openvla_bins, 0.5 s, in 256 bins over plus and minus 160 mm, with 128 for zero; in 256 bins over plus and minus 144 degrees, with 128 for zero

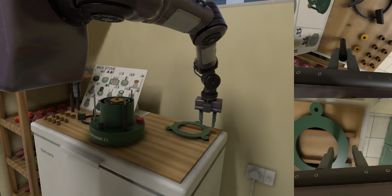R 275 116 913, 5 92 39, 91 12 -40, 43. L -401 -20 1149, -2 97 25, -25 24 -94, 16. Base. Camera 407, 2 -97 -25

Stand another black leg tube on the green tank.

128 128 128 128 128 128 99 178 83 87 128 124 127 24 128 128 128
